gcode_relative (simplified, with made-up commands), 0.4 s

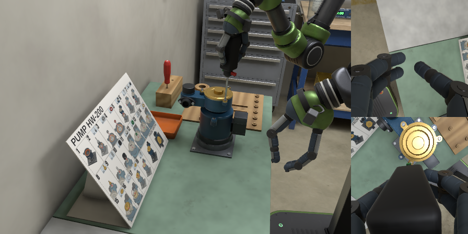R 492 33 347, 8 -7 -99, -71 -70 -1, 36, tips 0 -27 145, 12 26 146, -12 27 146. L 399 457 293, 34 25 -91, 87 -45 20, 13, tips 0 15 145, 12 -14 147, -12 -15 147. Base. Camera 590 1042 740, 5 -85 -52, -100 -7 2

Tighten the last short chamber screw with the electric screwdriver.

T1 G91 G1 X17.3 Y-14.7 Z13.6 A0.2 B0.0 C-0.8 S21.1
T2 G91 G1 X0.0 Y0.0 Z0.0 A0.0 B0.0 C0.0 S12.4
